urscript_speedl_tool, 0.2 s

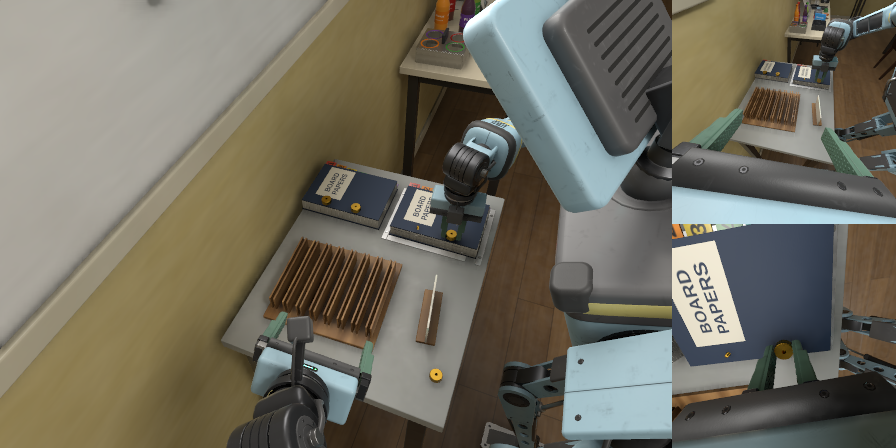R 217 848 704, -1 100 -1, 95 1 -31, 24. L -52 567 299, 14 54 83, 94 20 -29, 110. Base. Camera 900, -5 75 66, 100 6 0

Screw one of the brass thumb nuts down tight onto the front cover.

speedl(in_tool([0.000, 0.000, 0.000, 0.00, 0.00, 0.03]), a=5) # right
rq_move(165) # right
speedl(in_tool([0.000, 0.000, 0.000, 0.00, 0.00, 0.00]), a=5) # left
rq_move(0) # left
set_base([0.000, 0.000, 0.00])
